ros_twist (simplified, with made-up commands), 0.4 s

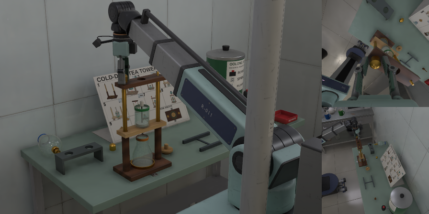R 705 -46 378, 0 0 -100, 63 -78 0, 38. Base. Camera -512 799 791, 72 -60 -33, -64 -77 0

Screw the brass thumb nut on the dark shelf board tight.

twist: {linear: {x: 0.000, y: 0.000, z: 0.001}, angular: {x: 0.00, y: 0.00, z: 2.24}}
gripper: {position: 0.038}
cmd_vel: {linear: {x: 0.000, y: 0.000}, angular: {z: 0.000}}
